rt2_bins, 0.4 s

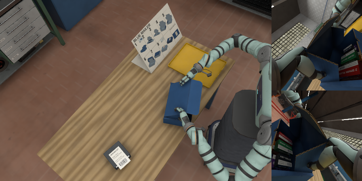R 510 -92 135, 50 43 -76, 40 66 64, 44, tips 12 10 104, 18 69 105, 3 66 105. L 509 124 136, 49 -42 -76, -42 65 -63, 42, tips 12 -11 104, 18 -68 105, 3 -65 105. Base. Camera 497 679 1423, 20 -45 -87, -96 -25 -10

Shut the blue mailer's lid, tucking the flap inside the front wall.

0 117 118 134 128 128 128 120 128 127 128 128 128 128 128 128 128 126 128 120 128 128 128 123 128 129 128 128 127 128 128 127 128 128 128 128
